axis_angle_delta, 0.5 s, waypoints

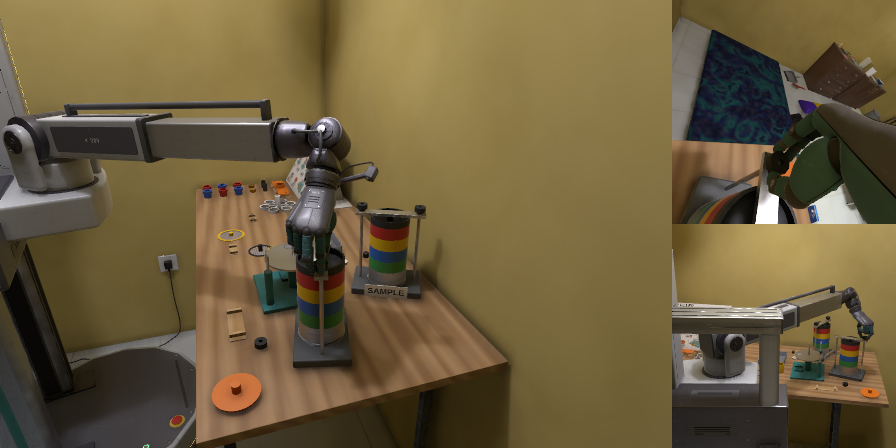R 482 -663 1015, 0 0 -100, -71 -71 0, 21, tips 15 29 122, 24 66 123, 6 65 122, -9 31 77, -18 32 69. Base. Camera 204 -1240 1376, 43 80 -40, 88 -48 0

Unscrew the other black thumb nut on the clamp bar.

position: -0.1 -0.2 0.1; rotation: 0.00 0.00 1.00 62.3; gripper: 0.5; thumb: 0.2 1.7 -0.6; index: -0.1 -1.3 -0.3; middle: -0.1 -0.6 -0.2; ring: 0.0 -0.2 -0.7; little: 0.2 -0.1 -0.8
base: 0.0 0.0 0.0
